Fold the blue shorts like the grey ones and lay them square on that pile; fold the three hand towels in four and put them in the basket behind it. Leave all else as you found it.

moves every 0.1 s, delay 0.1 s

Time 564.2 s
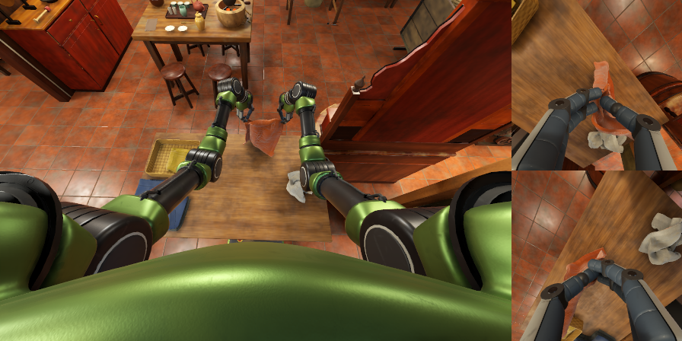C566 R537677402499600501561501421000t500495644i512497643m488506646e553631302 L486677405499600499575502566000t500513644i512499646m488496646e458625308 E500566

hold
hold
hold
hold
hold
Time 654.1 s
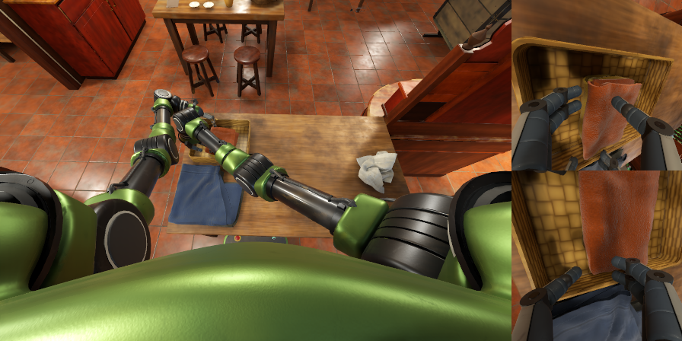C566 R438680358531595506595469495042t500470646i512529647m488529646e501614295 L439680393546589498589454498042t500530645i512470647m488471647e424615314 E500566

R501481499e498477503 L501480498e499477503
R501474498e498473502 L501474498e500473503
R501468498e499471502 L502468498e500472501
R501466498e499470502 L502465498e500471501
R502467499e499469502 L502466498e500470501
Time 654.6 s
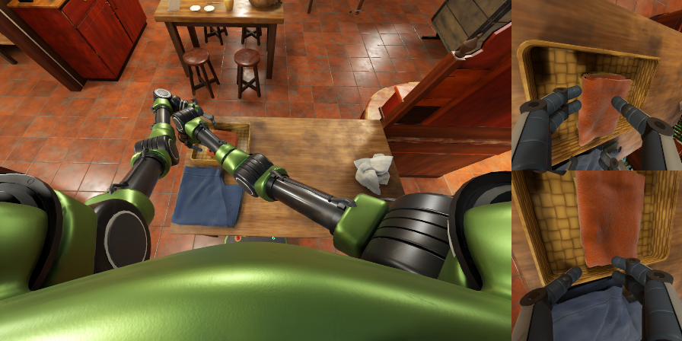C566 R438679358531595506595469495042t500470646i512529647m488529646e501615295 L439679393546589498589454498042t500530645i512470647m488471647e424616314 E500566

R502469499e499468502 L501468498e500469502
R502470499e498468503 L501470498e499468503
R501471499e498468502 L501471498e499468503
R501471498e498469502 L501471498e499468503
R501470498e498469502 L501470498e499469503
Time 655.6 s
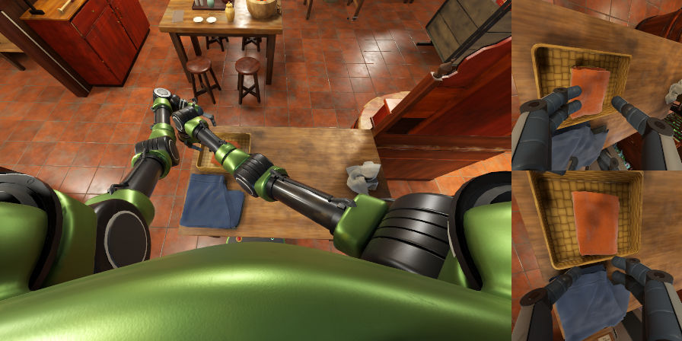C566 R438678358531595506595469495042t500470646i512529647m488529646e501614295 L439678393546589498589454498042t500530645i512470647m488471647e424616314 E500566

R501471498e498468502 L502471498e500468503
R502471498e499468502 L502470498e500468503
R502470499e499468503 L501470498e499468503
R502472499e498468503 L501472498e499467504
R502476499e498468503 L501476498e498465505
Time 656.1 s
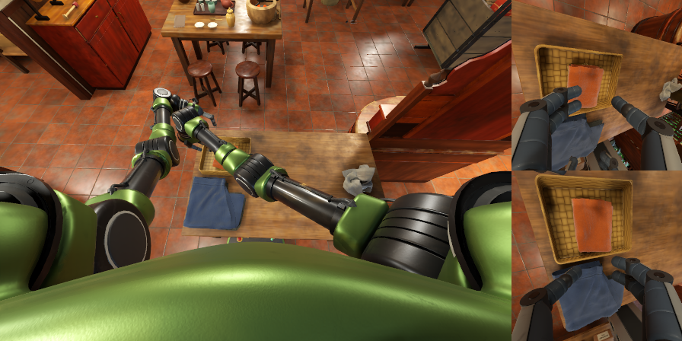C566 R438678358531595506595469495042t500470646i512529647m488529646e501615295 L439678393546589498589454498042t500530645i512470647m488471647e424617314 E500566

R501483498e498473503 L501482498e498469506
R501490498
hold
hold
hold
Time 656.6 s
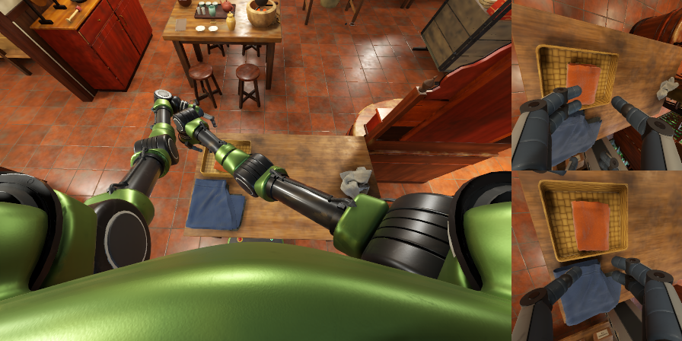C566 R438680358531595506595469495042t500470646i512529647m488529646e501614295 L439680393546589498589454498042t500530645i512470647m488471647e424615315 E500566

L502497498 B500498500
B500492500
B500482500
B500471500
B499460499
B499451499
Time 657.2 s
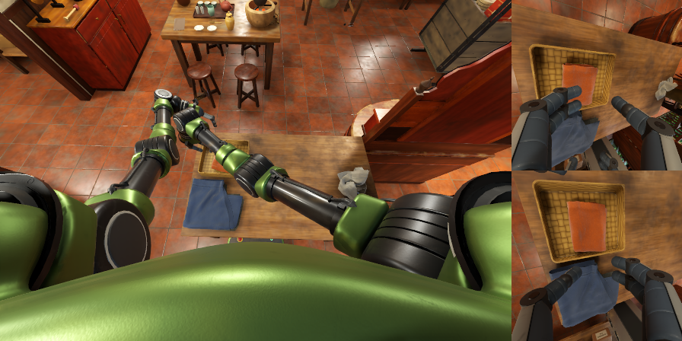C566 R440680358532595506595469495042t500470646i512529647m488529646e505614295 L441680393546589498589454498042t500530645i512470647m488471647e427615314 E500566

L505497497500500501500 B499444499
B500438499
B499433499
B499430499
B499429499
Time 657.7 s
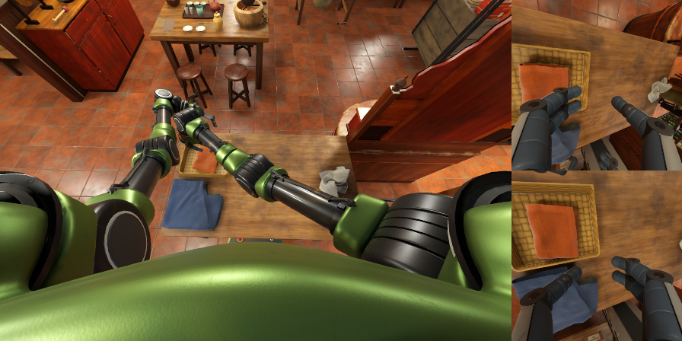C566 R438680358531595506595469495042t500470646i512529647m488529646e502614295 L440680393545589498589455498042t500530645i512470647m488471647e424615314 E500566

B499429499
B499430499
B499434499
B500439499
R500499499 B500445499
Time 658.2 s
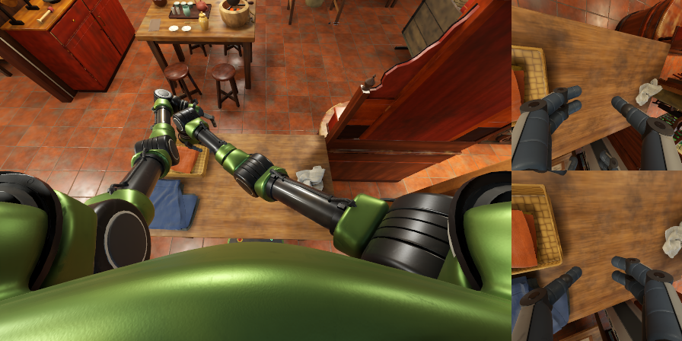C566 R438680358531595506595469495042t500470646i512529647m488529646e501614295 L439680393545589498589455498042t500530645i512470647m488471647e423615314 E500566

B500453499
B499462499
B499472499
B500482500
hold
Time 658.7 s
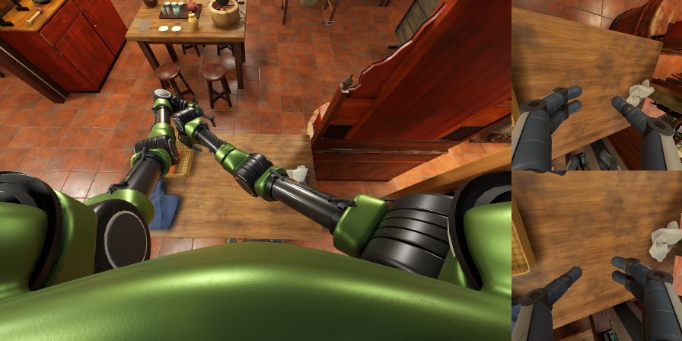C566 R437680358531595506595470495042t500470646i512529647m488529646e500613295 L438680393545589498589455498042t500530645i512470647m488471647e422615314 E500566

hold
hold
R509501498500500501500t500496500i500504500m500504500 L505501496500500501500t500504500i500497500m500496500 B500499500
R524501496 L515502494501499502500
R545503494500500503500 L527505491501498504500i500497500
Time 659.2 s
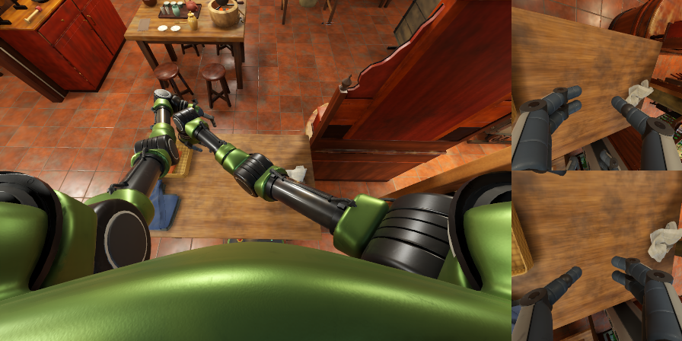C566 R439680358531595506595469495043t500469646i512530647m488529646e503614295 L440680393546589498589454498043t500531645i512470647m488471647e425615314 E500566

R557503492500499504500 L535507489501498505500
R562505491500499504500 L536510488501498506500
R563506492500499504500 L535511488501497506500
R562507492500499504500 L534512488502497505500
R563507493500500504500 L535512488502497505500
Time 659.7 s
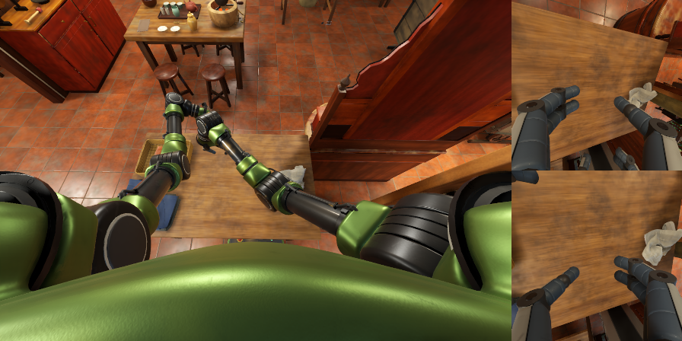C566 R458682356526596506597475496049t500466646i512533647m488533646e518632287 L450684390539592500592461500049t500534645i512468647m488467646e431627306 E500566

R564508494499499504500 L537512488502498505500
R565508495499500504500 L539512487501498506500
R565509496500499503500 L540512486501497506500
R565510497500500503500 L540513485501497505500
R564511499500499503500 L539514484501497505500
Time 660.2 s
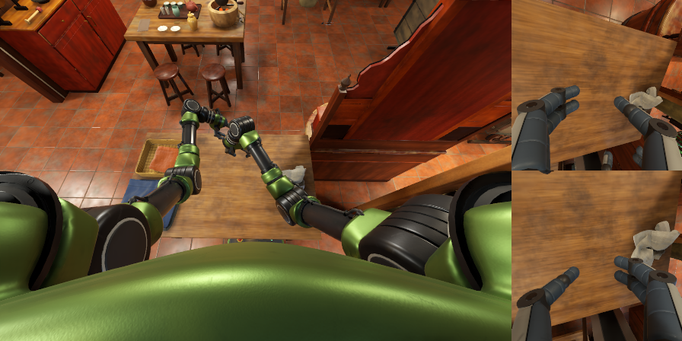C566 R484686354519598506598481497050t500466646i512533647m488533646e536643278 L465689385532595503595468502049t500534645i512467647m488467646e440635297 E500566

R563512501500499504500 L540515484501497505500
R562514503500498504500 L540516483501497506500
R562515505501498504500 L541517482500497506500
R562516507501498503500 L542517481500496506500
R561516508501498503500 L542518480500496506500
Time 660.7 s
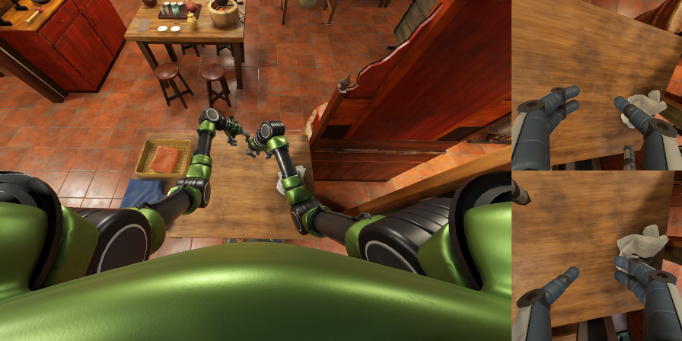C566 R510691355514599507599486499050t500466646i512533647m488533646e547647270 L481696379524597505597476506049t500534645i512467647m488467646e448640289 E500566

R561517508501498503500 L542518479500496505500
R561517509501498504500 L542518479500497505500
R560517510501499504500 L542519478500497505500
R560518510501499503500 L543518479500497505500
R560518511501498503500 L543519478500496506500
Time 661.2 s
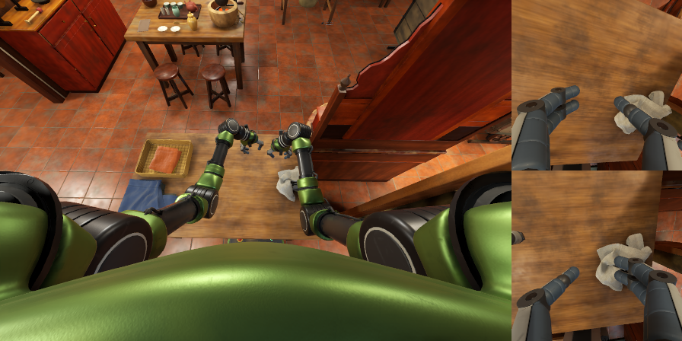C566 R534698360507599508600492502050t500466646i512533647m488533646e554648269 L498704372515599506598484512049t500534645i512467647m488467646e454643282 E500566

R560518511501498503500 L542519478500496506500
R560517511501498503500 L542519478500496506500
R558517510501498503500 L541518479500497505500
R550514509501499503500 L535515482500497504500
R539512506501499502500 L527512485500498503500
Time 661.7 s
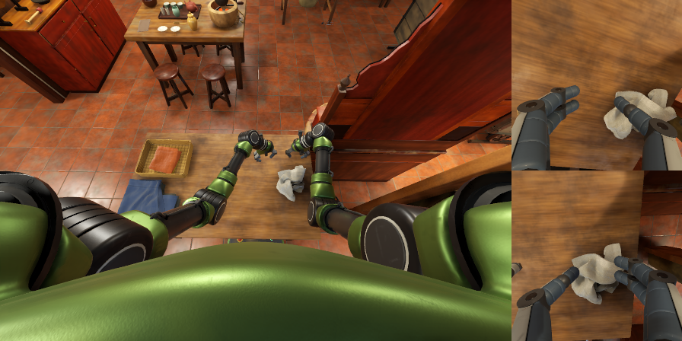C566 R559706365502600510600497504050t500466646i512533647m488533646e561646275 L516712363506600506598493517049t500534645i512467647m488467646e460643278 E500566

R523506503 L516507490
hold
R502499500
hold
L499499499
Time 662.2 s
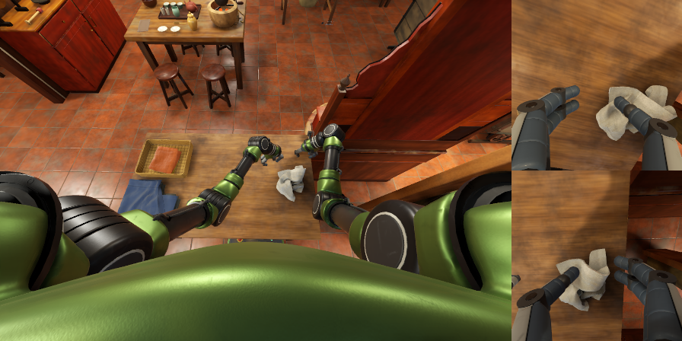C566 R569709367500599510600500505050t500466646i512533647m488533646e564645278 L523715359503600506598496519049t500534645i512467647m488467646e463643278 E500566

hold
hold
hold
R497500499 L498500500
hold
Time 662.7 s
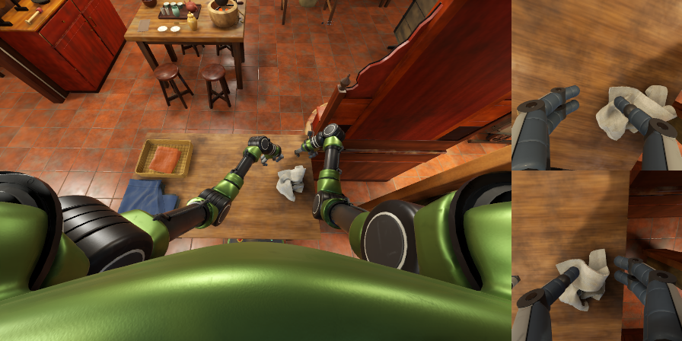C566 R569709367500599510600499505050t500466646i512533647m488533646e565645278 L523715360503600506598495519049t500534645i512467647m488467646e463643278 E500566

L497500500
R498499499
hold
hold
R496500490t500498500i500502500m500502500 L502502498t500502500i500498500m500498500
R493502479499499500500t500497500i500503500m500503500 L505504498500499500500t500503500i500497500m500497500
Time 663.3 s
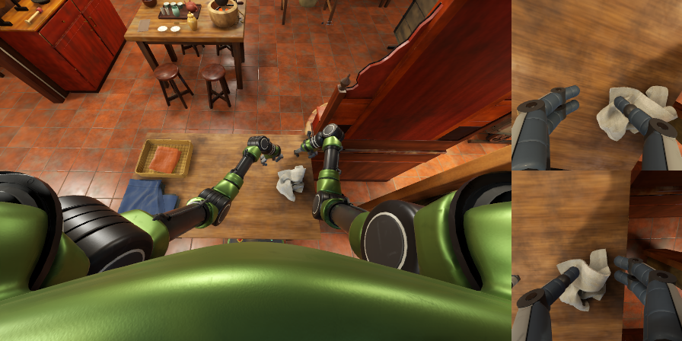C566 R569709367500599510600499505050t500466646i512533647m488533646e564645278 L522715360504600506598495519049t500534645i512467647m488467646e463643278 E500566

R488505464 L510508497i500497500
R485507453498498500500 L513510496499498501500
R483509446498498500500 L515512495499498501500
R483511443497498500500 L515513494499498501500
R483513443497498500500 L515514494499498501500
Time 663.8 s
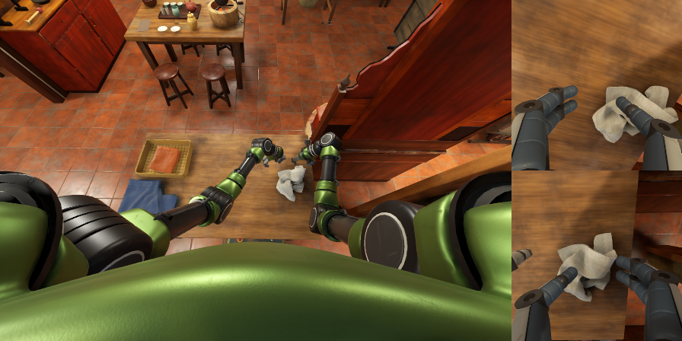C566 R564712351500600508600499507055t500463646i512536647m488535646e560650261 L527719359502600505598497521055t500537645i512465647m488465646e467641280 E500566

R483516444497498500500 L516514495499498501500
R484521446497498500500 L516515494498498501500
R485526448496499499500 L517517493498499501500
R486532451496499499500 L517517493498499502500
R487535454496499499500 L517518493498499502500
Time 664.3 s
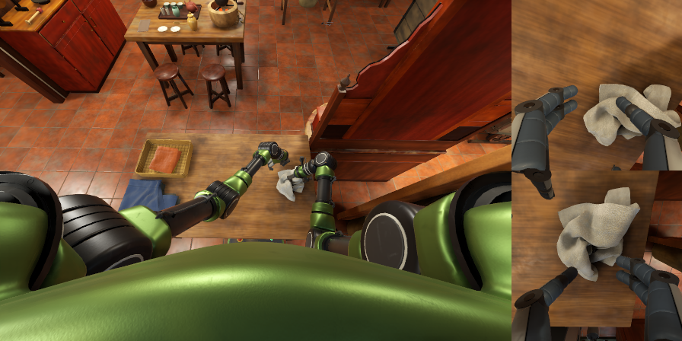C566 R558719331500600505600500509055t500463646i512536647m488535646e556651246 L533725357501600502597499523055t500537645i512465647m488465646e472638284 E500566

R489532462497499499500 L515515494
R491526471 L511512495499499501500
R494515482
R497507491 L502502498
hold
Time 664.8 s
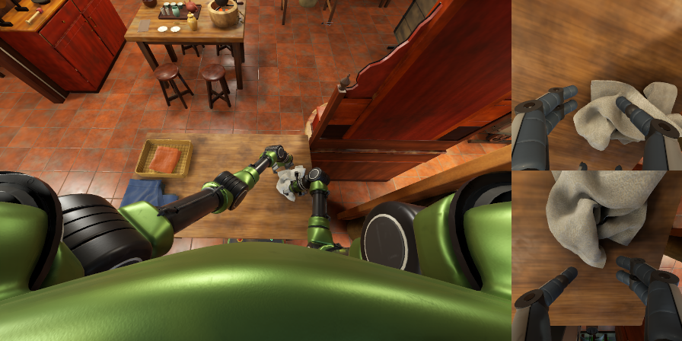C566 R554731316501600500599499510055t500463646i512536647m488535646e554651236 L539732355498600500597502524055t500537645i512465647m488465646e479632290 E500566

L500499499
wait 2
L499499499
hold
R499498499e500504501 L499498499e498506498
Re500509499 Le496514495
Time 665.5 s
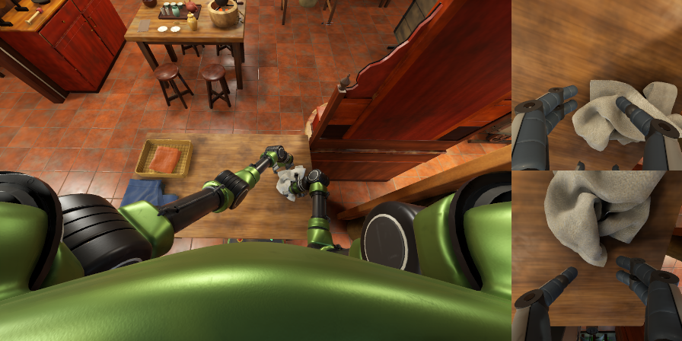C566 R554732315501600500599499510055t500463646i512536647m488535646e554651236 L539732355498600500597502524055t500537645i512465647m488465646e479632290 E500566

Re500514498 Le493523491
Re500519497 Le492529490
Re500522497 Le492532489
Re500524497 Le492533490
Re500525497 Le493532491
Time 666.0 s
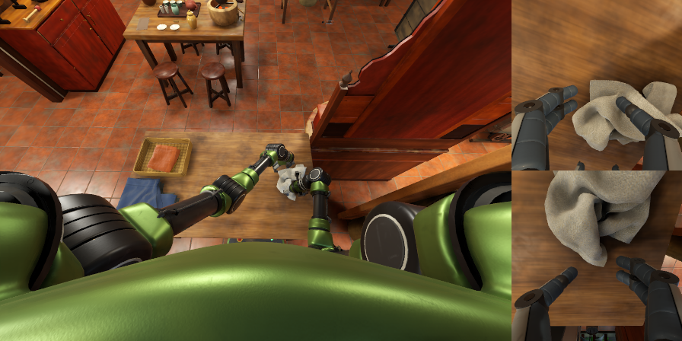C566 R554725316501600500599499510055t500463646i512536647m488535646e554652234 L540725355498600500597501524055t500537645i512465647m488465646e476637286 E500566

Re500524498 Le494530493
R499500499e500522499 Le496527495
Re500519500 L499499499e497522496
Re500515501 L499500499e498517498
Le499510499
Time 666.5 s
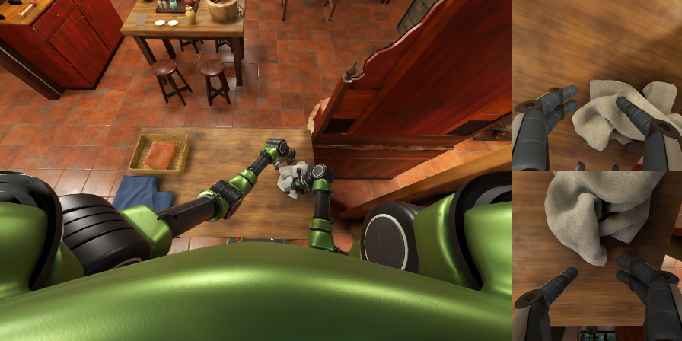C566 R554716316501600500599499510055t500463646i512536647m488535646e553651233 L540716355498600500597501524055t500537645i512465647m488465646e474639283 E500566

hold
hold
hold
R499506500 L499505498
R499511500 L500510498
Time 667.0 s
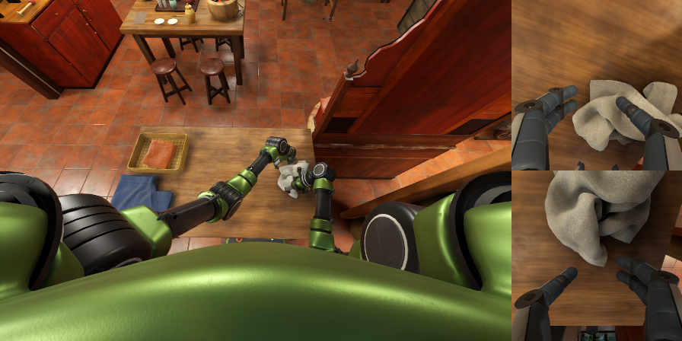C566 R554714316501600500599499510055t500463646i512536647m488535646e553650233 L539714355498600500597502524055t500537645i512465647m488465646e473638283 E500566

R499515501 L501515498499500500500
R499516501 L501515499
R499516501 L501516498
R499516500500500499500 L501516498
R499516500 L502516498
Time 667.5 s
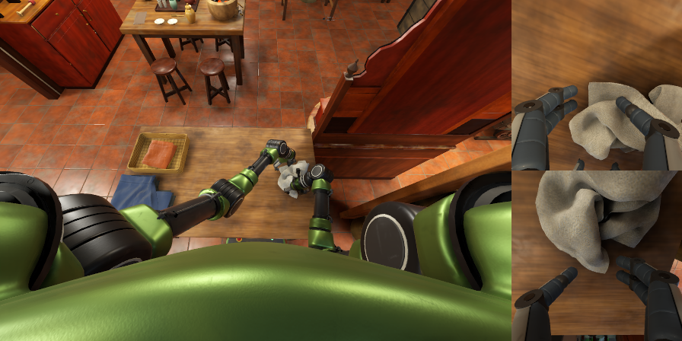C566 R554721316502600500599498510055t500463646i512536647m488535646e554651234 L540721355498600499597502524055t500537645i512465647m488465646e475636285 E500566

R499515500 L502514498
R499511500 L501510498
hold
R499501499500500500500
L499500499
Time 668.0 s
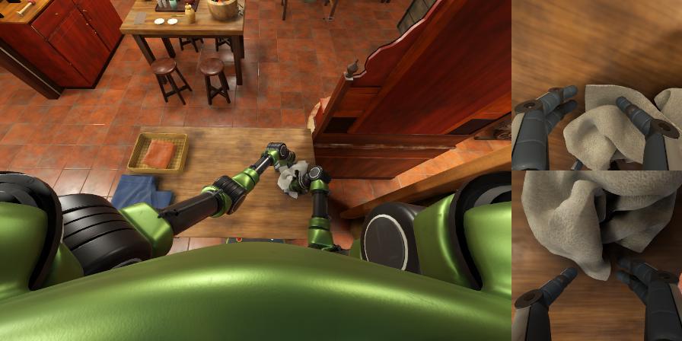C566 R554725316502600500599498510055t500463646i512536647m488535646e554651235 L541725354498600499597502524055t500537645i512465647m488465646e477635287 E500566

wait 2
R500501500 L499500499
R500503500 L499502499
R500504500 L499504499
R499505499 L499505499
R499505499 L499505499
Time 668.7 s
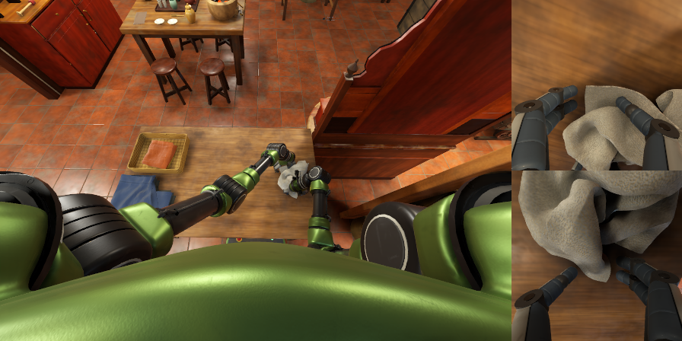C566 R554726317502600500599498510055t500463646i512536647m488535646e554651236 L541726355498600499597502524055t500537645i512465647m488465646e477635287 E500566

R499505499 L499505499
R499505499 L499505499
R499498499 L499499499
L498498499t500502501
hold
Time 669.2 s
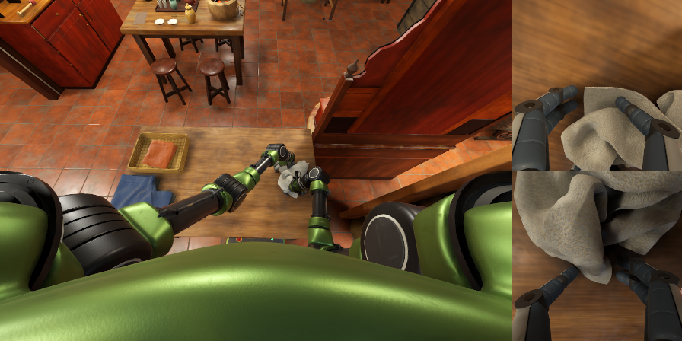C566 R554728317502600500599498510055t500463646i512536647m488535646e554651237 L541727355499600500597501524054t500536645i512465647m488465646e478634289 E500566

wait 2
Lt500501500
hold
R499501500 L499501499
hold
R499502500 L499502499
